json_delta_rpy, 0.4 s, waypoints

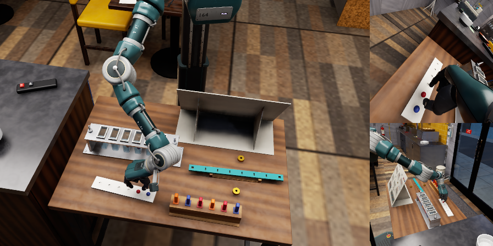R 540 -325 49, 0 0 -100, -33 -94 0, 18, tips 15 24 124, 15 70 125, 7 44 74, -10 40 66, -21 39 59. Base. Camera 1160 -298 1099, -64 14 -75, 17 98 4

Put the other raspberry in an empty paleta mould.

{"arm": {"position": {"x": 0.0, "y": -0.3, "z": -16.9}, "grip": 0.11, "thumb": {"thumb_x": 0.0, "thumb_y": 4.0, "thumb_z": 0.0}, "index": {"index_x": 0.0, "index_y": -5.0, "index_z": 0.0}, "middle": {"middle_x": 0.0, "middle_y": 0.2, "middle_z": 0.1}, "ring": {"ring_x": -0.1, "ring_y": -0.7, "ring_z": -0.1}, "little": {"little_x": 0.3, "little_y": -0.2, "little_z": -0.2}}, "base": {"forward": 0.0, "left": 0.3, "turn_left": 0.0}}
